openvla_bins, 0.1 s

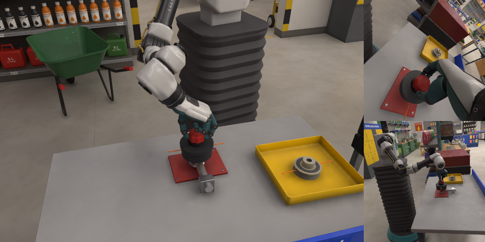R 42 38 858, 3 82 56, 99 -10 8, 38, tips 15 19 124, 24 72 125, 6 72 125, -10 41 64, -21 39 57. Base. Camera 638, -3 -83 -56

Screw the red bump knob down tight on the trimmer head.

128 128 128 130 161 151 62 128 129 128 128 127 128 128 127 128 128 128 127 128 128 128 128 128 128
